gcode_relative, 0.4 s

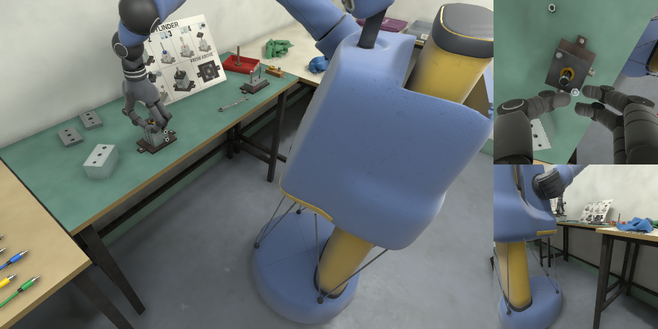R 591 280 890, 0 0 -100, -98 -19 0, 11, tips 0 -19 158, 15 19 161, -15 9 157. Base. Camera -19 752 1420, 33 -64 -69, -87 -49 4

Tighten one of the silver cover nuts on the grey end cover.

G91 G1 X-3.6 Y-3.9 Z-0.1 A-0.1 B0.1 C43.9 S5.0
M100 (thumb) 0.0 6.0 0.1
M100 (index) 0.0 -5.3 -0.6
M100 (middle) 0.0 -2.6 2.0
